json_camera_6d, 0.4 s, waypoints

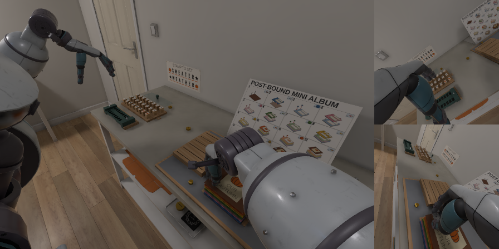R 87 172 603, 2 82 57, -4 -57 82, 14, tips 20 42 153, 34 77 155, 8 74 154. L -415 -220 842, 3 83 55, -76 38 -53, 119, tips 21 14 152, 30 -130 154, 6 -130 154. Base. Camera 1353, -3 -83 -55
{"right": {"position": [0.087, 0.172, 0.603], "rotation": [-0.999, 0.036, -0.021, -0.038, -0.569, 0.821], "gripper": 0.014, "thumb": [0.020, 0.042, 0.153], "index": [0.034, 0.077, 0.155], "middle": [0.008, 0.074, 0.154]}, "left": {"position": [-0.415, -0.220, 0.842], "rotation": [0.647, 0.405, -0.645, -0.762, 0.376, -0.528], "gripper": 0.119, "thumb": [0.021, 0.014, 0.152], "index": [0.030, -0.130, 0.154], "middle": [0.006, -0.130, 0.154]}, "base": [0.000, 0.000, 0.000]}

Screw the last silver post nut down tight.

{"right": {"position": [0.084, 0.173, 0.603], "rotation": [-0.869, -0.256, 0.423, 0.493, -0.516, 0.700], "gripper": 0.000, "thumb": [0.026, 0.062, 0.145], "index": [0.032, 0.064, 0.151], "middle": [0.008, 0.065, 0.150]}, "left": {"position": [-0.415, -0.220, 0.842], "rotation": [0.647, 0.406, -0.645, -0.762, 0.377, -0.527], "gripper": 0.119, "thumb": [0.021, 0.014, 0.152], "index": [0.030, -0.130, 0.154], "middle": [0.006, -0.130, 0.154]}, "base": [0.000, 0.000, 0.000]}
